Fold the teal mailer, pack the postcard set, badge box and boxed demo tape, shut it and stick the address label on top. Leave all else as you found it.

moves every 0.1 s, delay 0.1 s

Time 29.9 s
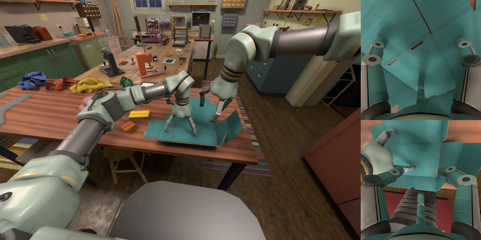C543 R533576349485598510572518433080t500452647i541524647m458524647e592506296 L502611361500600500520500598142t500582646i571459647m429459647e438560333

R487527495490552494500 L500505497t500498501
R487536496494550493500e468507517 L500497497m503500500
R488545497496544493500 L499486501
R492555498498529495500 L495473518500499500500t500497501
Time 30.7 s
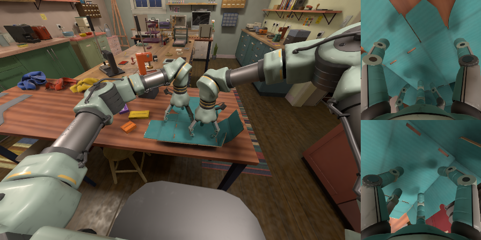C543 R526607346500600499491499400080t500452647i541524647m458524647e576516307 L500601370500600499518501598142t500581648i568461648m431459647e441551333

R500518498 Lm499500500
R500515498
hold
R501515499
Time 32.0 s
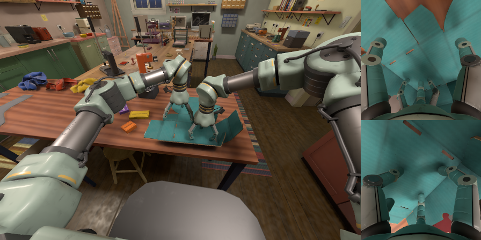C543 R526611347500600499491499400080t500452647i542524647m459524647e576519310 L500601372500600500518500598142t500582647i571459646m429459646e441551334

hold
Ri498501502
L497498501504508500500t500491500i492504500m508504500
Rm497499502 L492495503512523498500t500487500i489506500m511506500
L487492505518536497500t500489500i490506500m510506500e464504496
L484491506521542497500t500492500i491505500m509506500
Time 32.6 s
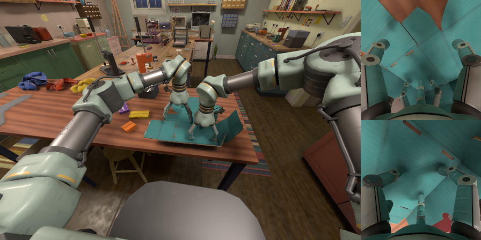C543 R526611347500600499491499400080t500452647i542524647m459524647e575519310 L499600373501600506528494596132t500574647i564463647m436463647e438551334

L483491507522544497500t500494500i490506500m510506500
L484491507523544496500t500495500i490506500m510505500
L484491507522544496500t500495500i491506500m510505500
Ri497501501 L484491507522543496500t500493500i490506500m510506500
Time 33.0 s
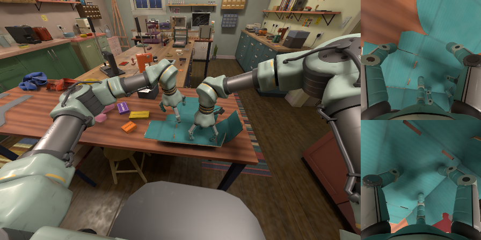C543 R526611347500600499491499400080t500452647i542524647m459524647e576520310 L494597376515594529573469561107t500564647i552470647m448470647e421554331

Rm496499501 L483491508522543497500t500492500i490506500m510506500
L483492508522543497500t500492500i491505500m508505500
L484492509522544496500t500492500i496502500m504502500
L484491509522544496500t500492500i497501500m503502500
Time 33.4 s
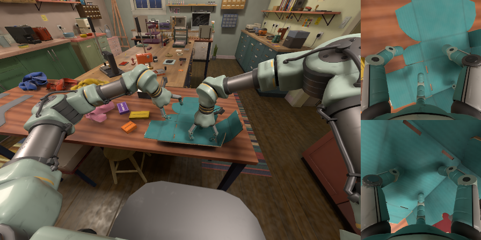C543 R526611347500600499491499400080t500452647i542524646m459524646e576520310 L488594379539583540590456504084t500555647i541477647m459476647e404559324

Ri497502502 L484497509522542496500t500492500
L485508509521539497500t500499499i494503499m506503499
L489513508516530497500t500491498i485509496m515509496
Rm495500502 L495510505509517498500t500497499i497502499m503502499
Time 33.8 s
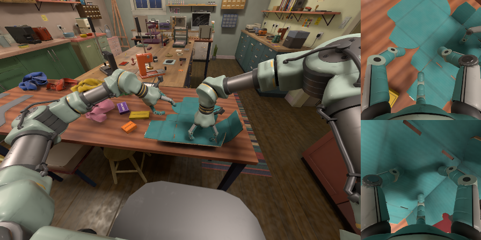C543 R526611348500600499491499400080t500452647i542524646m459524646e576520310 L483592382563570533574459447073t500547647i538478647m463478647e394564317

Lt500498501i505497501m495497501
Rm495499502
Li505497501
hold
